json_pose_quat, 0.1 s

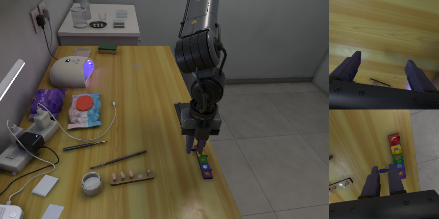R 332 -190 68, 0 0 -100, -99 11 0, 21. L 434 167 116, 12 0 -99, 0 100 0, 94. Base. Camera 512 207 540, -16 -76 -63, -99 16 7
{"right": {"position": [0.332, -0.190, 0.068], "rotation": [0.000, -0.668, 0.744, -0.001], "gripper": 0.021}, "left": {"position": [0.434, 0.167, 0.116], "rotation": [0.059, 0.000, 0.998, 0.001], "gripper": 0.094}, "base": [0.000, 0.000, 0.000]}

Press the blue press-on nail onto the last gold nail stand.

{"right": {"position": [0.304, -0.170, 0.068], "rotation": [0.000, -0.688, 0.726, 0.001], "gripper": 0.014}}
